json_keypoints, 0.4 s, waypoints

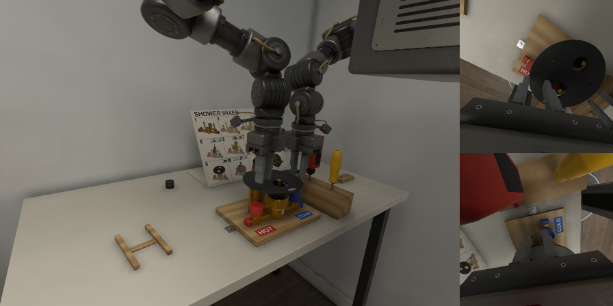R 389 -70 123, -1 0 -100, -100 -1 1, 23. L 362 98 151, 0 -1 -100, 31 -95 1, 28. Base. Camera -74 506 386, 79 -54 -29, -56 -83 4
{"right": {"points": [390.0, -69.6, 242.6, 410.8, -69.3, 122.5, 367.8, -69.8, 122.8]}, "left": {"points": [361.2, 98.2, 271.2, 369.1, 74.5, 151.4, 354.3, 120.6, 151.1]}, "base": [0.0, 0.0, 0.000]}

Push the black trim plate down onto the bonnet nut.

{"right": {"points": [389.6, -69.9, 238.6, 410.8, -69.3, 118.6, 367.8, -69.8, 118.7]}, "left": {"points": [377.6, 122.8, 266.2, 399.3, 110.3, 146.4, 357.5, 134.6, 146.1]}, "base": [0.4, 0.0, 0.001]}
